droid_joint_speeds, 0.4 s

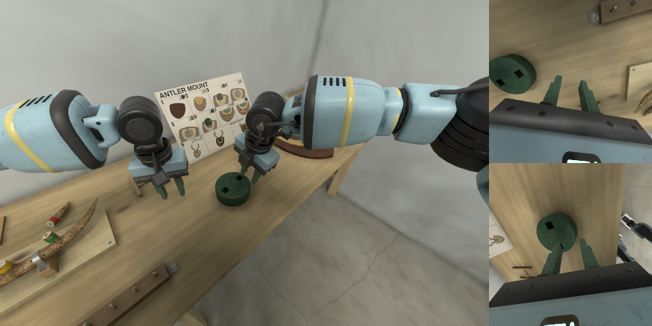R joints 126 17 -105 90 -82 69 118, 531 -15 1000, 15 14 -98, -71 -68 -20, 34. L joints 119 43 -93 110 95 -89 -100, 464 187 1003, 0 0 -100, -24 97 -1, 34. Torso joints 446. Base. Head 0 42. Camera 175 0 1366, 74 0 -67, 0 -100 0

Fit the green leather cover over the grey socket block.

[-0.02, 0.07, 0.08, 0.06, -0.16, -0.14, -0.77, 0.44, 0.00, 0.00, 0.00, 0.00, 0.00, 0.00, 0.00, 0.69, 0.000, 0.000, 0.000, 0.000, 0.00, 0.00]
